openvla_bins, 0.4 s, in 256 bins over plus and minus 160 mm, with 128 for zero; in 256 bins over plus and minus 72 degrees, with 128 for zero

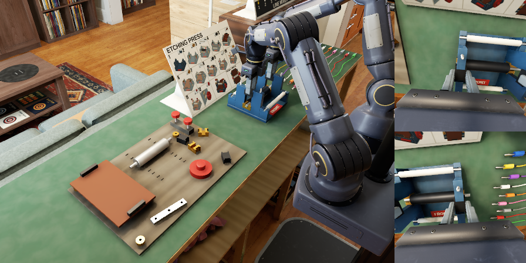R 322 -252 1339, -1 77 64, 63 -49 60, 25. L 215 -170 1236, -1 77 63, 63 -49 61, 25. Base. Camera 773, 1 -77 -64

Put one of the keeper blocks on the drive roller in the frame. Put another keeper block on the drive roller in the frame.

128 151 147 128 128 128 0 127 150 147 128 128 128 1 128 128 128
